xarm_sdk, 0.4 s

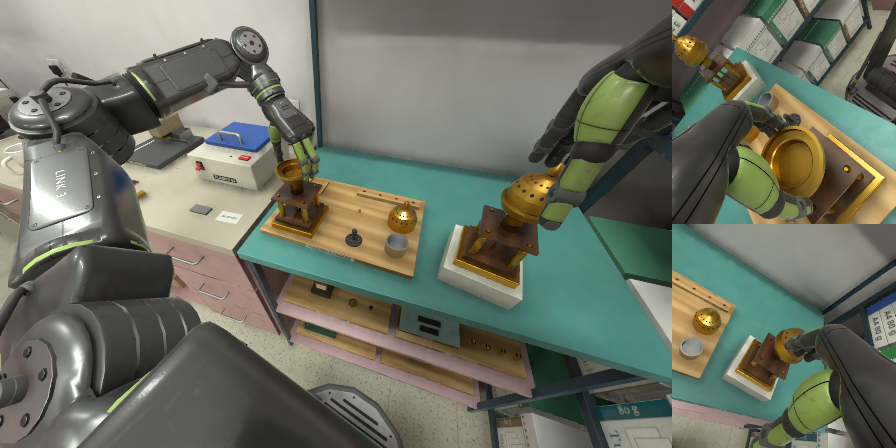R 358 -48 1196, 0 0 -100, 100 0 0, 96, tips 15 -12 123, 21 106 124, 4 106 125, -13 107 122, -28 104 102. L 434 352 1045, 0 1 -100, 16 99 1, 79, tips 15 -1 125, 23 -95 126, 6 -94 125, -10 -43 56, -22 -42 51. Camera 92 42 1326, 60 35 -72, 50 -87 0
right.set_servo_cartesian([358.3, -48.1, 1195.6, -179.9, 0.1, 90.0])
right.set_gripper_position(850)
right.move_thumb(14.9, -12.0, 123.1)
right.move_index(21.1, 105.6, 124.2)
right.move_middle(3.9, 106.3, 125.3)
right.move_ring(-12.6, 106.7, 121.6)
right.move_little(-28.2, 104.3, 102.2)
left.set_servo_cartesian([433.6, 351.9, 1045.1, 179.5, 0.1, 170.5])
left.set_gripper_position(699)
left.move_thumb(14.9, -0.6, 124.5)
left.move_index(23.4, -94.6, 125.8)
left.move_middle(5.7, -94.5, 125.2)
left.move_ring(-10.0, -42.7, 56.0)
left.move_little(-21.9, -41.9, 50.9)

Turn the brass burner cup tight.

right.set_servo_cartesian([358.1, -47.8, 1195.7, -179.9, 0.1, 90.0])
left.set_servo_cartesian([433.2, 351.6, 1045.4, 179.8, 0.2, 136.0])
left.set_gripper_position(565)
left.move_thumb(15.8, -17.8, 125.4)
left.move_index(22.7, -85.2, 126.7)
left.move_middle(5.9, -85.5, 125.5)
left.move_ring(-10.4, -42.2, 56.6)
left.move_little(-21.4, -41.5, 51.1)
